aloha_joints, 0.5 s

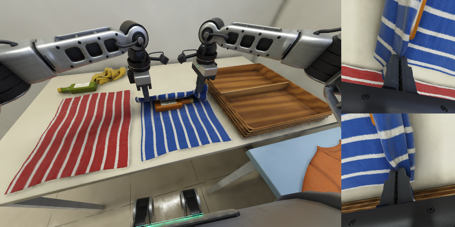R joints 94 39 -92 86 -86 91 -48, 503 -195 81, -1 0 -100, 100 9 -1, 2. L joints 92 15 -88 80 -88 93 160, 482 31 84, 0 0 -100, -100 -9 1, 2. Torso joints 313. Base. Head -9 49. Camera 117 -12 383, 65 -10 -75, -15 -99 0
[1.607, 0.270, -1.538, 1.396, -1.537, 1.618, 2.793, 0.02, 1.642, 0.673, -1.601, 1.495, -1.509, 1.596, -0.842, 0.02, 0.313, 0.000, 0.000, 0.000, -0.151, 0.848]

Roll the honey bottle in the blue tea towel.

[1.620, 0.291, -1.562, 1.505, -1.615, 1.579, 2.820, 0.00, 1.641, 0.739, -1.600, 1.627, -1.584, 1.523, -0.776, 0.03, 0.313, 0.000, 0.000, 0.000, -0.152, 0.849]
